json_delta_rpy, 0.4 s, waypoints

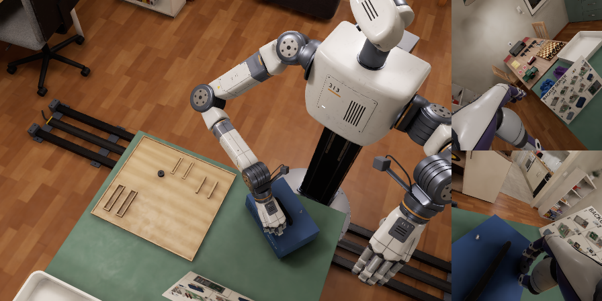R 415 1 114, 1 5 -100, 36 93 5, 20, tips 15 28 124, 24 63 126, 6 62 126, -10 40 66, -21 39 59. L 523 260 602, 0 0 -100, -100 0 0, 96, tips 15 12 123, 21 -106 124, 4 -106 125, -13 -107 122, -28 -104 102. Base. Camera 954 171 1487, -42 -30 -86, -62 79 3

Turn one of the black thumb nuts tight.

{"right": {"position": {"x": -1.0, "y": -0.6, "z": 0.7}, "rotation": {"roll": -0.2, "pitch": -0.4, "yaw": -21.3}, "grip": 0.01, "thumb": {"thumb_x": 4.3, "thumb_y": 27.7, "thumb_z": -10.2}, "index": {"index_x": -3.1, "index_y": -16.7, "index_z": -5.8}, "middle": {"middle_x": -1.0, "middle_y": -15.3, "middle_z": -7.2}, "ring": {"ring_x": 0.1, "ring_y": -0.1, "ring_z": -5.1}, "little": {"little_x": 1.0, "little_y": 0.0, "little_z": -3.6}}, "left": {"position": {"x": -0.6, "y": -0.7, "z": 0.5}}, "base": {"forward": 0.0, "left": 0.1, "turn_left": 0.0}}
